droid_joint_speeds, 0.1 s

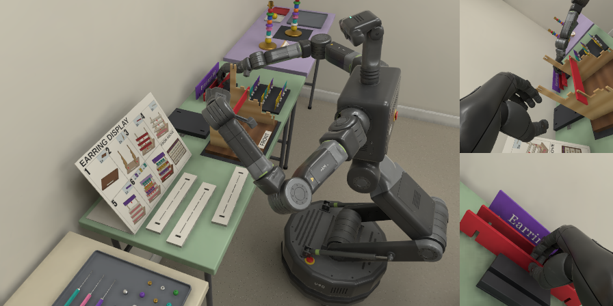R joints 97 37 -97 77 -138 36 -122, 739 -186 41, 37 4 -93, 91 18 37, 2, tips 16 42 121, 21 59 125, 4 59 124, -13 58 121, -28 58 109. L joints 67 76 -17 93 128 -78 -57, 468 364 293, 46 -33 -83, -19 87 -45, 30, tips 15 -24 125, 21 -69 125, 4 -69 125, -12 -69 121, -28 -72 109. Torso joints 176. Base. Camera -24 1233 977, 34 -67 -66, -89 -46 0

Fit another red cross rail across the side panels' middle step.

[0.12, -0.14, -0.10, -0.24, 0.56, 0.05, -0.40, 1.00, 0.000, 0.000, 0.000, 0.000, 0.000, 0.000, 0.000, 0.000, 0.000, 0.000, 0.000, 0.000, 0.000, 0.000, 0.000, 0.00, -0.01, 0.00, 0.00, 0.00, 0.00, 0.00, 0.69, 0.000, 0.000, 0.000, 0.000, 0.000, 0.000, 0.000, 0.000, 0.000, 0.000, 0.000, 0.000, 0.000, 0.000, 0.000, 0.000, 0.000, 0.000, 0.00]
